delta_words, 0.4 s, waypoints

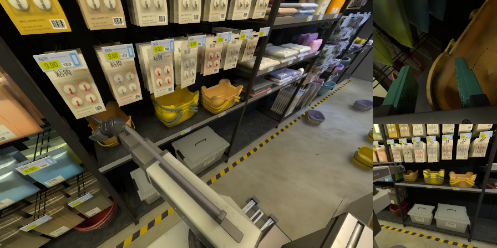R -473 517 521, -82 53 22, 15 -18 97, 49. Base. Head -34 41. Camera 1587, 0 65 76, 100 0 0

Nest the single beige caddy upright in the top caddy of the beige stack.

R right 0 close 49
